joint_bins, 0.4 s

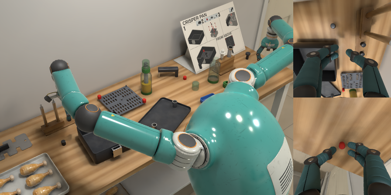R joints 119 139 -112 67 105 -85 -67, 146 -779 39, 2 0 -100, 96 30 2, 28, tips 0 -23 146, 12 22 147, -12 22 147. L joints 126 58 -93 61 -70 93 5, 630 245 120, 0 0 -100, 91 -42 -1, 18, tips 0 18 146, 12 -17 146, -12 -17 146. Torso joints 405. Base. Camera -287 895 1068, 47 -62 -63, -80 -60 -2

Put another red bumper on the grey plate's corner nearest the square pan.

134 127 112 128 130 139 127 57 128 128 128 128 128 128 128 128 128 128 128 128 128 128 128 128 36 128 128 128 128 128 128 128 128 128 128 128 128 128
